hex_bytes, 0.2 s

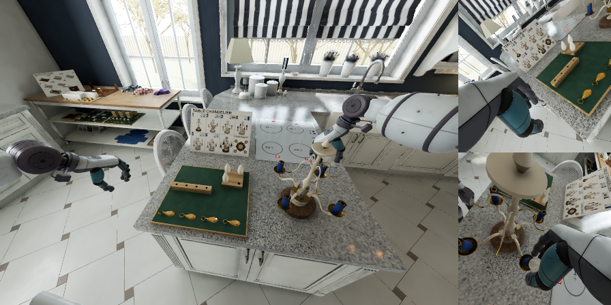R 454 471 518, 39 91 -15, -84 42 34, 43, tips 22 26 153, 30 89 154, 6 89 154. L -462 499 409, -1 100 0, -47 -1 -89, 40, tips 22 -28 153, 30 -89 155, 6 -88 155. Base. Head 13 40. Camera 697, 0 64 77, 100 0 0

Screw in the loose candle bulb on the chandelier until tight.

8047EC8068115C5338A41800800800800800800800800800800800800800800800A8F800800800800800800800800800800800800800800
